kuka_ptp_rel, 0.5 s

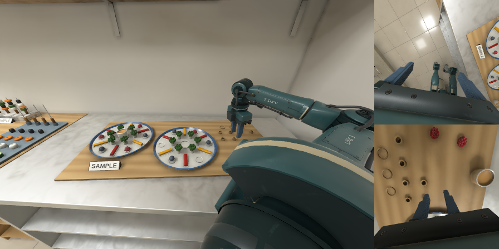R joints 89 113 -81 109 -92 101 -59, 228 -579 89, -6 -8 -99, -82 58 1, 35. L joints 142 20 -130 54 -42 107 -157, 506 223 369, 0 0 -100, 0 -100 0, 110. Torso joints 335. Base. Head -49 32. Camera 88 -68 426, 56 -64 -52, -75 -66 0

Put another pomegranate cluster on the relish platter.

R: PTP_REL {A1 -2.04, A2 17.92, A3 -2.01, A4 0.40, A5 4.18, A6 -6.07, A7 2.34}
